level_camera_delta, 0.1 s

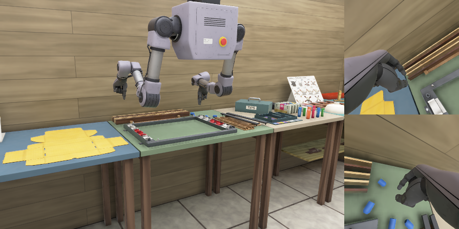R 220 357 1979, -3 99 -14, 5 14 99, 4, tips 15 33 124, 22 60 125, 5 43 74, -11 40 66, -27 38 60. L -311 256 1629, 3 100 4, 46 2 -89, 4, tips 15 -33 124, 22 -60 125, 5 -44 74, -11 -40 66, -27 -38 60. Base. Camera 462, 0 22 98, 100 0 0

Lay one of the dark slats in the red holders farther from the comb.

R465504489506484506500t500500500i500501500m500500500r500500500l500500500 L496532523504500498501t500500499i500499500m500500500r500499500l500500501 B500500500
